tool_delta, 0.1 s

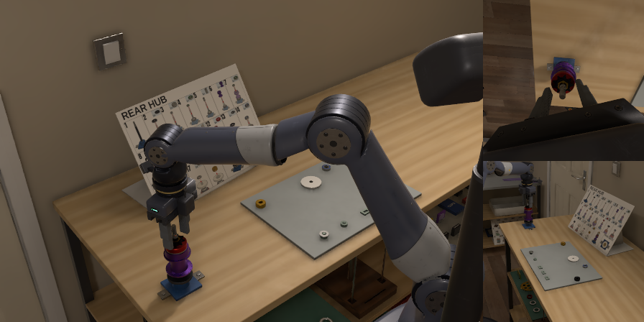R -169 787 937, -1 100 0, 51 1 86, 49. Base. Camera 938, -2 54 84, 100 4 0

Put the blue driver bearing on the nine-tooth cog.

R476509477500500501491 B500500500
